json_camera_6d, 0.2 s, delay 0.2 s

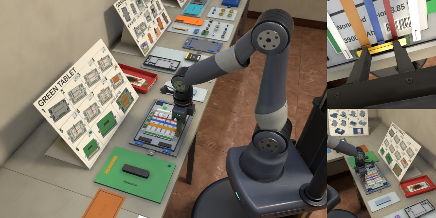R 70 63 1201, 1 74 68, 34 -64 69, 39. Camera 1673, 0 -73 -68
{"arm": {"position": [0.070, 0.063, 1.201], "rotation": [-0.939, -0.230, 0.257, 0.345, -0.637, 0.689], "gripper": 0.039}}

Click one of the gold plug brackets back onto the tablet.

{"arm": {"position": [0.069, 0.062, 1.200], "rotation": [-0.939, -0.230, 0.257, 0.345, -0.637, 0.689], "gripper": 0.054}}
